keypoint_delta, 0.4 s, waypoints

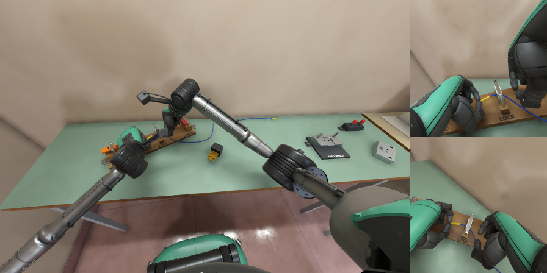R -134 399 361, -18 95 -26, -39 18 90, 5, tips 17 32 107, 18 61 108, 6 44 74, -10 40 66, -21 39 59. L -219 421 338, 4 88 48, 66 34 -67, 0, tips 18 -38 106, 19 -52 108, 6 -44 67, -10 -41 60, -22 -41 54. Base. Head -11 40. Camera 460, 2 76 65, 100 -3 0

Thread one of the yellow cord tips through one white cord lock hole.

R525497492495492482500498492t500500501i500500500m500500500r500500500l500500500 L494504492505503491487509482t500496498i501502499m500499498r500499499l501500499 B500500500 E501500
